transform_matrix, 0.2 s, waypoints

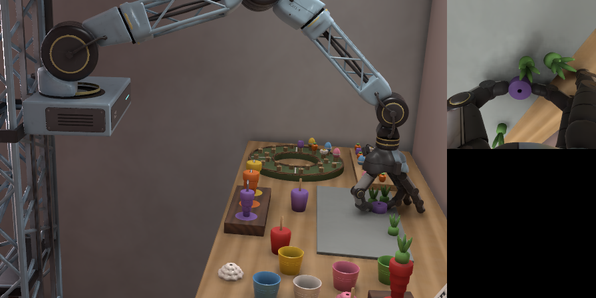R 876 24 16, 0 0 -100, 95 30 0, 38, tips 0 -35 158, 30 110 168, 0 27 159, -30 111 167. Base. Camera 416 -1494 636, 2 96 -29, 100 -1 3
matrix: -0.301 0.954 -0.004 0.876 0.954 0.301 0.002 0.024 0.003 -0.003 -1.000 0.016; gripper: 0.038; thumb: 0.000 -0.035 0.158; index: 0.030 0.110 0.168; middle: 0.000 0.027 0.159; ring: -0.030 0.111 0.167
base: 0.000 0.000 0.000

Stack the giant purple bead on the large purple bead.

matrix: -0.301 0.953 -0.003 0.875 0.953 0.301 0.002 0.024 0.003 -0.003 -1.000 0.029; gripper: 0.023; thumb: 0.000 -0.029 0.156; index: 0.030 0.102 0.173; middle: 0.000 0.019 0.157; ring: -0.030 0.103 0.172
